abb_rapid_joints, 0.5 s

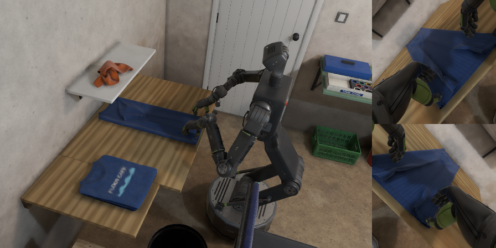R joints 55 33 -79 122 26 -80 64, 418 -39 49, 3 0 -100, 94 34 3, 41, tips 15 19 125, 21 75 125, 4 75 126, -12 75 122, -28 77 109. L joints 12 34 -28 132 18 -87 32, 401 161 48, 3 0 -100, -98 20 -3, 39, tips 15 -20 124, 21 -74 125, 4 -74 125, -13 -75 122, -28 -77 109. Torso joints 412. Base. Camera -28 1498 1327, 25 -72 -65, -92 -39 7
T_ROB_R: MoveAbsJ [54.9,33.4,-78.5,121.7,25.8,-80.2,64.3], vmax, fine, tool0;
T_ROB_R: g_MoveTo 40.6;
T_ROB_R: Set_thumb [14.9,19.0,124.6];
T_ROB_R: Set_index [21.0,74.6,125.3];
T_ROB_R: Set_middle [3.9,74.5,125.5];
T_ROB_R: Set_ring [-12.2,74.8,121.8];
T_ROB_R: Set_little [-28.0,76.9,108.9];
T_ROB_L: MoveAbsJ [12.0,33.6,-28.1,131.9,18.3,-87.3,32.4], vmax, fine, tool0;
T_ROB_L: g_MoveTo 39.1;
T_ROB_L: Set_thumb [15.0,-19.8,123.9];
T_ROB_L: Set_index [20.6,-73.8,125.3];
T_ROB_L: Set_middle [3.7,-73.9,125.4];
T_ROB_L: Set_ring [-12.6,-75.2,121.8];
T_ROB_L: Set_little [-28.0,-76.5,108.8];
Set_torso [411.6];
Set_base [0.0,0.0,0.0];

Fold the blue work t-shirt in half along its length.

T_ROB_R: MoveAbsJ [53.9,32.8,-79.7,119.6,24.2,-78.2,64.5], vmax, fine, tool0;
T_ROB_R: g_MoveTo 40.8;
T_ROB_R: Set_thumb [14.8,19.2,124.5];
T_ROB_R: Set_middle [4.0,74.5,125.5];
T_ROB_R: Set_ring [-12.8,74.4,121.3];
T_ROB_R: Set_little [-27.9,77.0,108.8];
T_ROB_L: MoveAbsJ [10.1,33.4,-28.5,130.8,16.6,-85.6,33.2], vmax, fine, tool0;
T_ROB_L: g_MoveTo 39.0;
T_ROB_L: Set_thumb [15.2,-19.9,124.3];
T_ROB_L: Set_index [20.6,-73.7,125.7];
T_ROB_L: Set_middle [3.7,-73.2,125.3];
T_ROB_L: Set_ring [-12.4,-75.1,121.9];
T_ROB_L: Set_little [-28.0,-76.6,108.8];
Set_base [-0.2,-0.1,0.0];
